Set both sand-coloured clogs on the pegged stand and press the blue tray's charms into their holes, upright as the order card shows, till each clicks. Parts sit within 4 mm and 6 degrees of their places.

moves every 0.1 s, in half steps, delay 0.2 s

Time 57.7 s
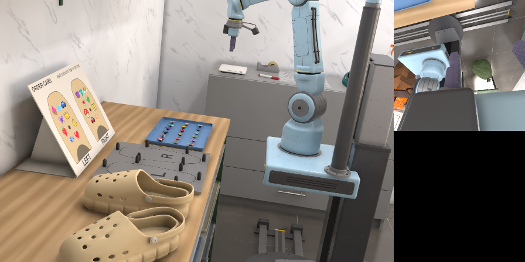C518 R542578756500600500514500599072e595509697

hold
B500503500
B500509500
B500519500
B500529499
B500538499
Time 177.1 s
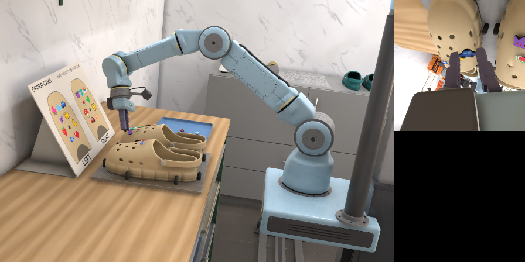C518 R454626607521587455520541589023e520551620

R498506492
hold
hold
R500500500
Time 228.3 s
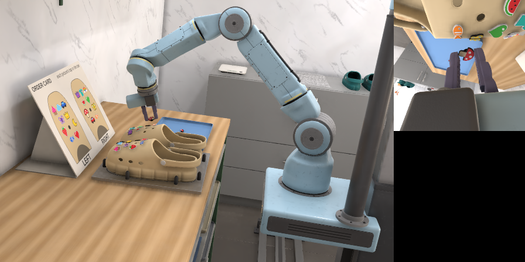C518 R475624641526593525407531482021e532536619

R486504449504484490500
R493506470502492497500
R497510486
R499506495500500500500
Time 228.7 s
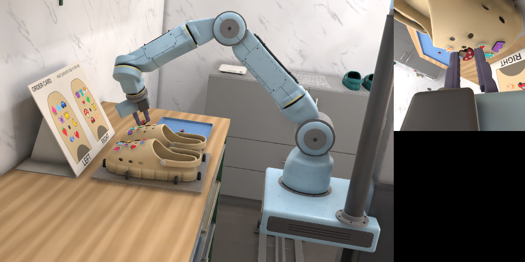C518 R471623626530588536418543463021e527539609

hold
R500500500
hold
hold
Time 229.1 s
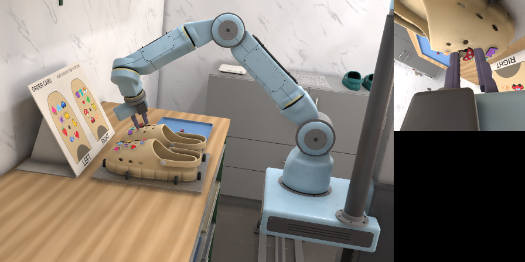C518 R470624624530588537418544463021e526540608

hold
R504514505
R508528510502498501500
R510530511
R508524510502500501500
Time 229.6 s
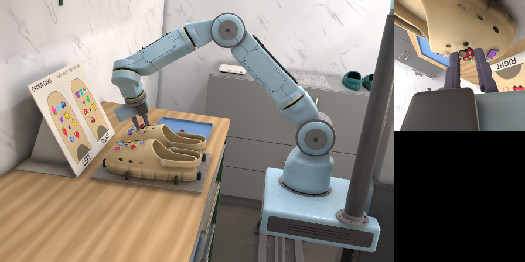C518 R471626625530588537418544463021e526540608

R506520509
R506518509
hold
hold
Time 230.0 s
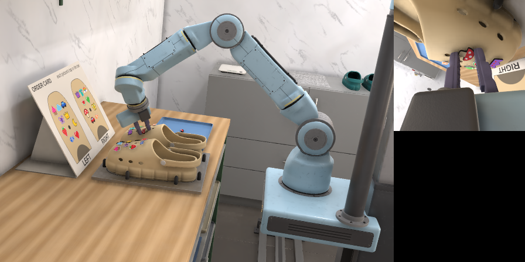C518 R472630627529588538418543463021e526541609

R502504501
R498494496
R498492496
hold
R498496499
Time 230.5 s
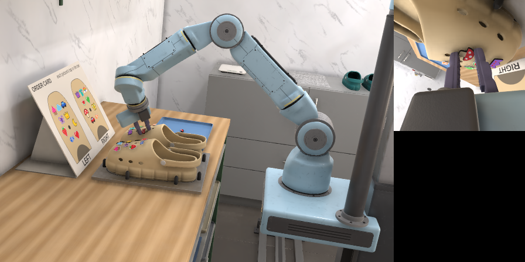C518 R472630626530588538418544463021e526541609

hold
hold
hold
R501500498
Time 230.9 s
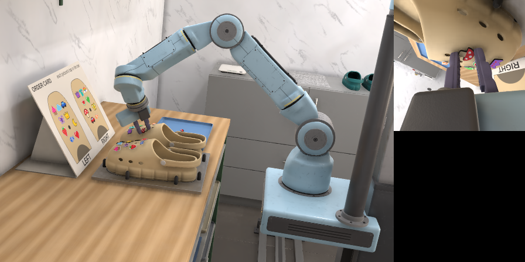C518 R472629626530587538418544463021e526541609

R503502499
hold
R500502500500500500510
R500502500500500500505
R500500500
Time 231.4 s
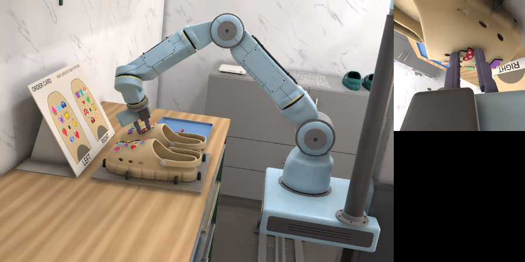C518 R472629626529588538418544463022e526540609

R499488495
R498474496500502500494
R504466516497514501500
R513468543496530502500
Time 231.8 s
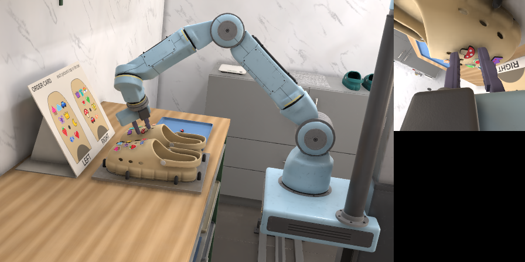C518 R472628626529588538418544463024e526540609

R521482557494552506500
R526498558493568507500
R523508559495578509500
R522508553495578511500
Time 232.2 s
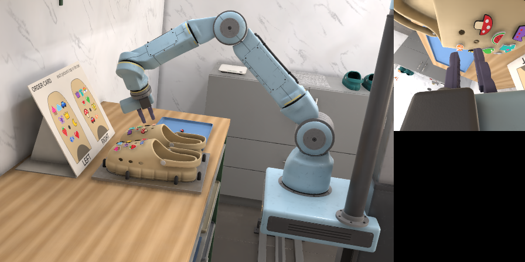C518 R475622634536590526409540487020e529538613

R520510552497578512500
R520512555498578511500
R519514554500578512500
R517512553503578511500
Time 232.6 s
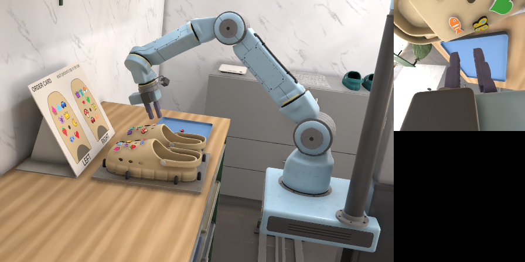C518 R480624646537593501414533539020e530540624

R517514553503578511500
R514516553505578510500
R517516557508578510500
R516518554509576508500
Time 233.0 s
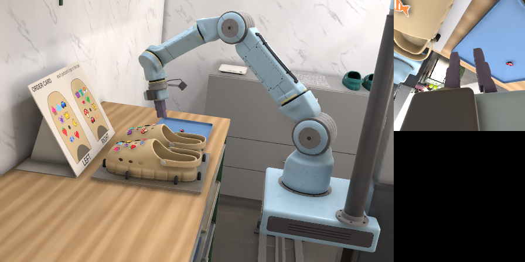C518 R483628658525596484449526582020e534539632

R515520556509578508500
R515520556510578506500
R517520557511578505500
R517522557512578503500
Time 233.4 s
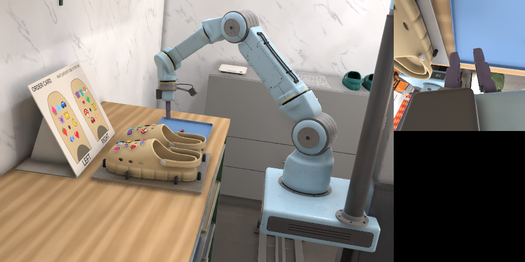C518 R487631670509598481502519598020e537539636

R515522556512576500500
R518524555511578497500
R519526556511580497500
R518526558512578496500
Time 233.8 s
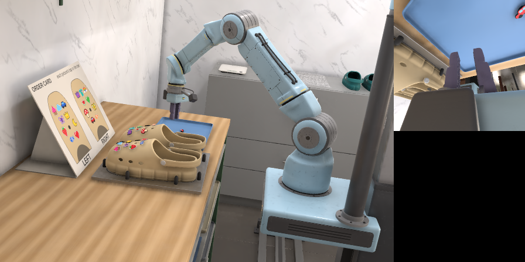C518 R490635681499599487550512586020e537540638

R521530562510576495500
R521534565509572494500
R521536557506550494500
R515534544505528496500
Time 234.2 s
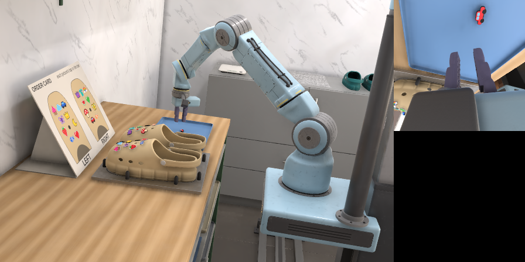C518 R495643695498600497593503537020e533545639

R509520527503512499500
hold
hold
hold
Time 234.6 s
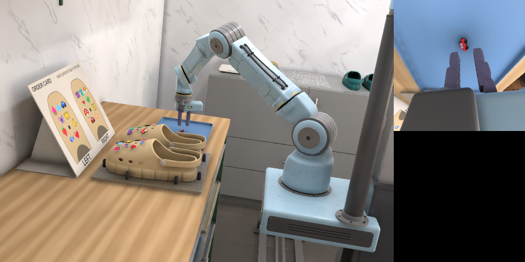C518 R498648704500600500598500518020e529551643

R497516498
R494528499
R496530500
R500520500500502500500
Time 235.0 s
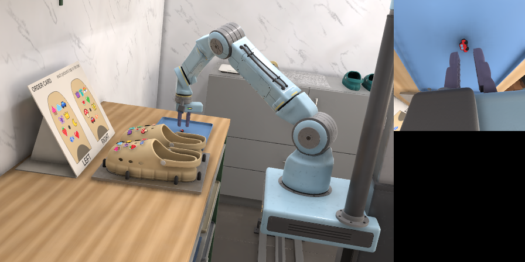C518 R497650703500600500598500519020e529552643

R503512499
R502504501500500500480
hold
R502500501
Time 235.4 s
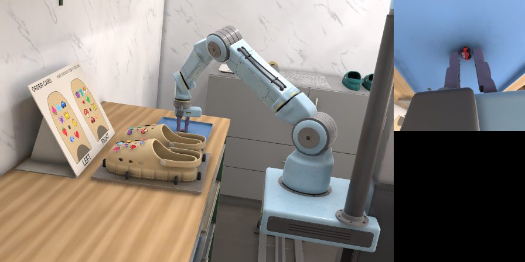C518 R497654703500600500598500518020e528555644

hold
hold
R500500500
R500498500
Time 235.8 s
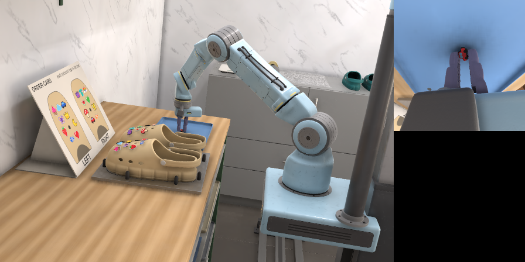C518 R498654703500600500598500518013e528555644

R500484500
R499468495
R488454469499502497500
R478446440501504494500
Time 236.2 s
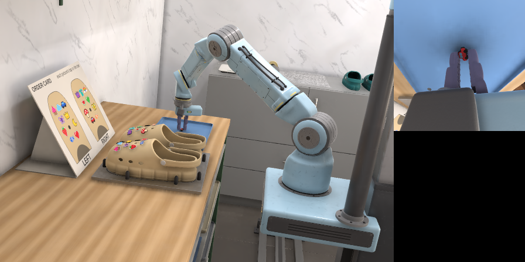C518 R498653703500600500598500518012e528554644

R470442411502508489500e483466412
R467442398503512488500
R462446393504514486500
R462448390503514483500
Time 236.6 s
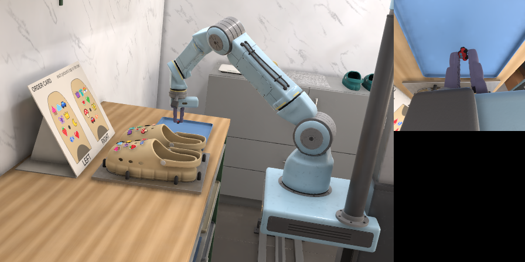C518 R493640689505600501599495514012e527547632

R459452386503514483500
R462460385503514483500
R460466384503514483500
R460470382503514483500
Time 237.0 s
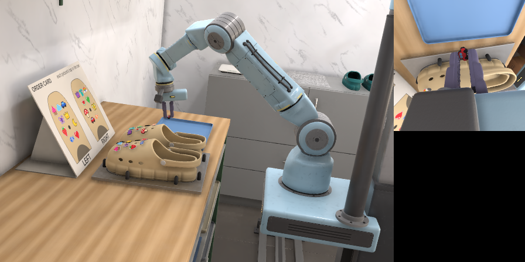C518 R484629665517599503599483503012e525542612

R464478391504512486500
R468484403502510489500
R474492421500508493500
R479496438500504496500
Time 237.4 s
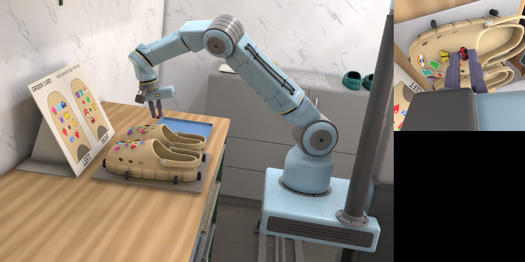C518 R477623644527596503596473494012e523543596

R488502458
R496506476
R499506490
R499502497
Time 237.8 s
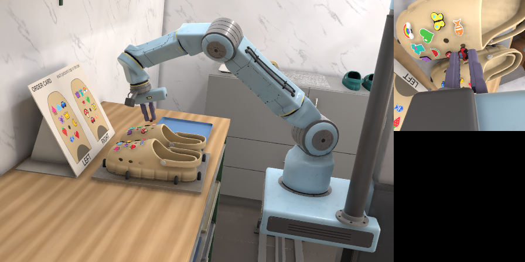C518 R472623629531595503595470490012e522545589

hold
hold
hold
R503512499499500497500
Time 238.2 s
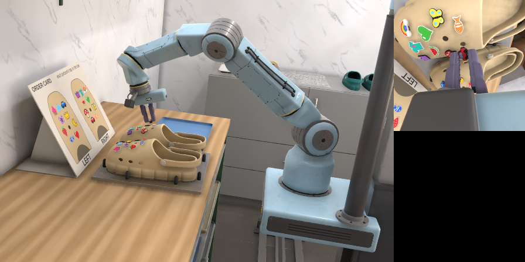C518 R472623628531595503595470490012e522545588

R507524497500498496500
R508528498
R507524500
R508522502
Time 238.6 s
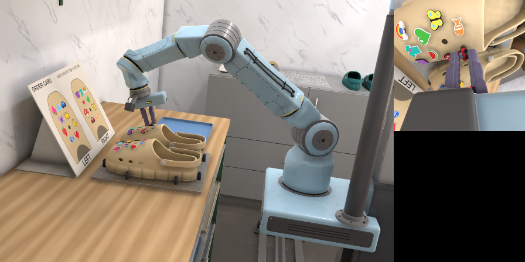C518 R473626628532595503594468491012e521546588

R506520501
R505516499
R504514500
R501502498
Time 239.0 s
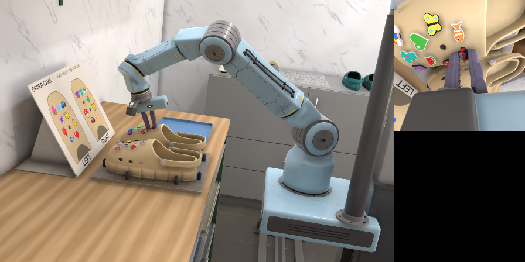C518 R474629628532595504594468491012e521546587

R497492498
R497490498
R497490501
hold
R500498500
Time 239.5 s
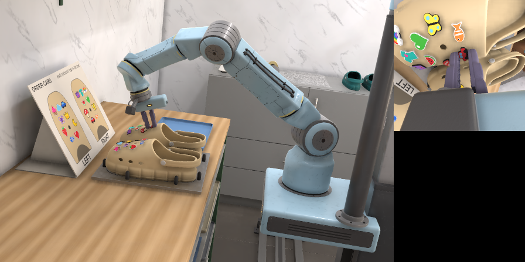C518 R474628628532595503594468491012e521546587

hold
hold
R501504498
R501506498
hold
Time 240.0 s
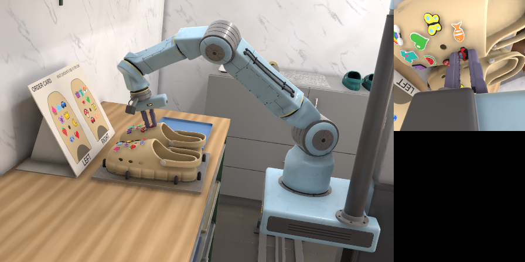C518 R474628628532595503594468491012e521546587

R500500500500498500510
R500500500500498500505
hold
hold
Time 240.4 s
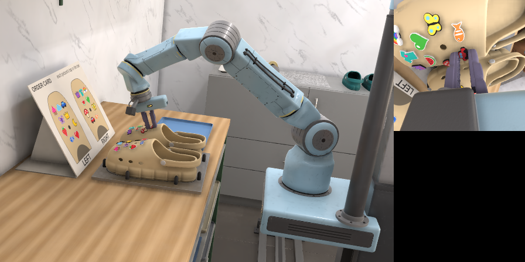C518 R474628628532595504594468491013e521546587

R498494499
R491482499
R484470495499506502540
R472458485501522505540
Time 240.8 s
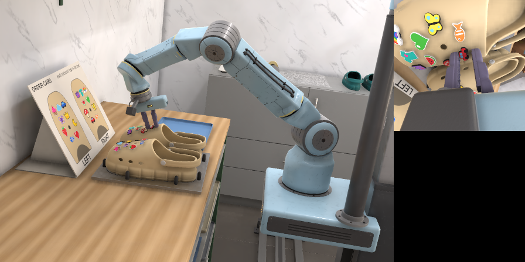C518 R474628628533594504594468492018e521546587

R463452473505540510540
R457452460508556517540e503502472
R454454453511568521532
R451456449510574522500
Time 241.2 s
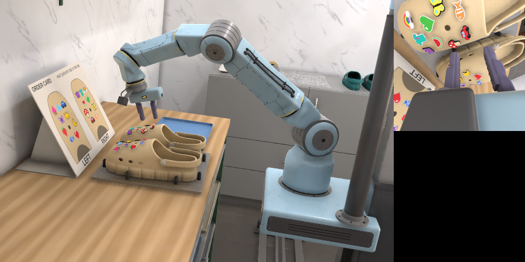C518 R468620625529596500593472476040e521546587

R450456451510574522500
R451458449510574522500
R455460451509568520500
R461466457505550515500
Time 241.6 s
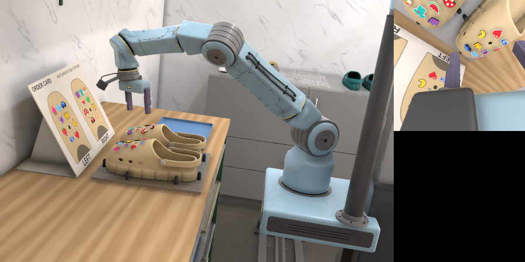C518 R457610615513599497570489430072e523547578

R470474468504530509500
R484486481501514505500
hold
hold
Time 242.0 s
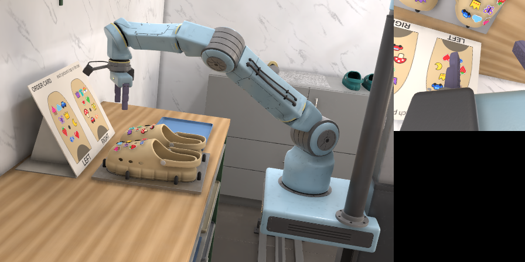C518 R449602605501600500539499408072e523549571

hold
hold
hold
hold
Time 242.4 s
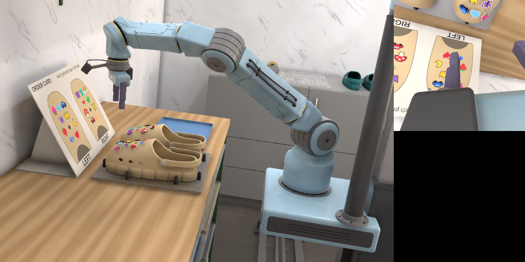C518 R448602605500600500537500407072e523549571

hold
hold
hold
hold
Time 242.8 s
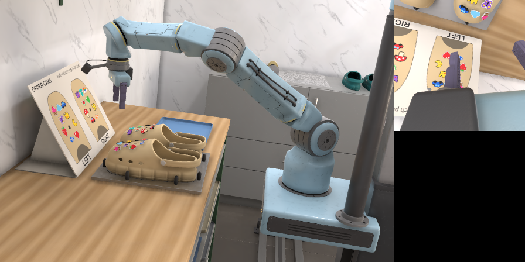C518 R448602605500600499537499407072e523549571

hold
hold
hold
hold
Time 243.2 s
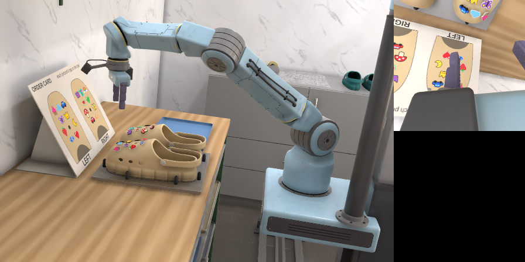C518 R448602605500600500537499407072e523549571

done
